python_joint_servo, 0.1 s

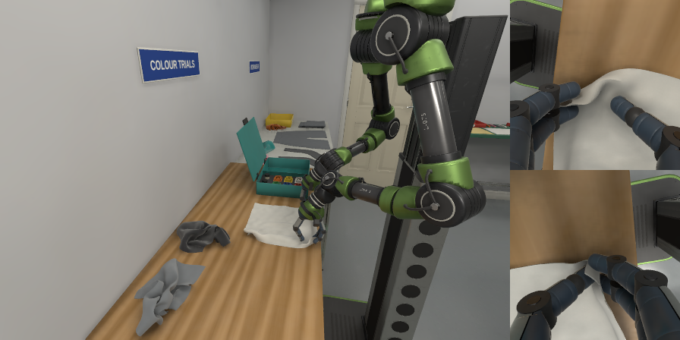R joints -45 -34 113 -37 -57 -115, 258 -120 885, 1 0 -100, -100 10 -1, 0, tips 0 -5 146, 12 2 147, -12 5 148. L joints -48 -33 113 -38 -61 -109, 256 112 886, 0 0 -100, 99 15 0, 29, tips 0 24 146, 12 -22 147, -12 -23 147. Torso joints 799. Base. Camera 276 944 1494, 20 -90 -38, -98 -21 0
right.servo_j([-0.789, -0.593, 1.977, -0.639, -0.992, -2.006])
right.gripper.move(0.000)
right.move_thumb(0.000, -0.005, 0.146)
right.move_index(0.012, 0.002, 0.147)
right.move_middle(-0.012, 0.005, 0.148)
left.servo_j([-0.846, -0.573, 1.969, -0.666, -1.072, -1.908])
left.gripper.move(0.029)
left.move_thumb(0.000, 0.024, 0.146)
left.move_index(0.012, -0.022, 0.147)
left.move_middle(-0.012, -0.023, 0.147)
torso.move(0.799)
base.move(0.000, 0.000, 0.000)

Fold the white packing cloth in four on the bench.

right.servo_j([-0.788, -0.593, 1.977, -0.638, -0.992, -2.007])
right.move_thumb(0.000, 0.019, 0.132)
right.move_index(0.012, -0.015, 0.138)
right.move_middle(-0.012, -0.015, 0.137)
left.servo_j([-0.852, -0.574, 2.015, -0.673, -1.164, -1.859])
left.gripper.move(0.040)
left.move_thumb(0.000, 0.029, 0.145)
left.move_index(0.012, -0.028, 0.147)
left.move_middle(-0.012, -0.028, 0.147)
